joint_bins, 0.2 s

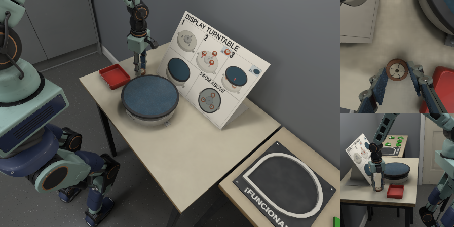R joints -4 48 -16 107 26 28 49, 497 -80 27, 1 -1 -100, -98 -18 -1, 43. Torso joints 368. Base. Camera -123 -563 696, 55 27 -79, 52 -85 8

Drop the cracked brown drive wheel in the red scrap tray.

126 120 126 131 125 132 127 61 128 128 128 128
